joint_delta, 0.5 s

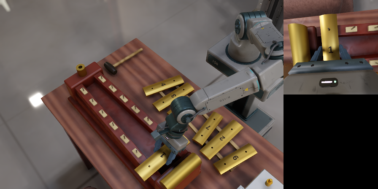R joints -53 63 -71 85 -108 -54 -28, 712 150 993, 40 0 -92, 0 -100 0, 55. Torso joints 558. Camera 1000 480 1970, -34 -49 -81, -76 64 -7

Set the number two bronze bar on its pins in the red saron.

R500500501500500501500515
